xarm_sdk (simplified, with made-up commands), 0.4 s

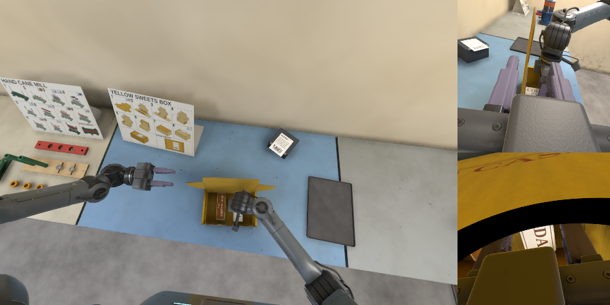R 291 -33 44, 0 0 -100, 7 -100 0, 58. L 349 234 289, 6 -100 0, -100 -6 0, 36. Base. Camera 216 6 944, 36 4 -93, 10 -99 0
right.set_servo_cartesian([291.0, -33.1, 44.1, 179.9, 0.0, 3.8])
right.set_gripper_position(525)
left.set_servo_cartesian([349.0, 233.9, 289.4, -73.2, -89.9, 166.6])
left.set_gripper_position(322)
base.move(0.0, 0.0, 0.0)

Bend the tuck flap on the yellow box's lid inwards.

right.set_servo_cartesian([273.3, -56.7, 123.2, 180.6, -4.5, 8.3])
right.set_gripper_position(327)
left.set_servo_cartesian([348.5, 234.1, 289.4, -73.9, -90.0, 167.4])
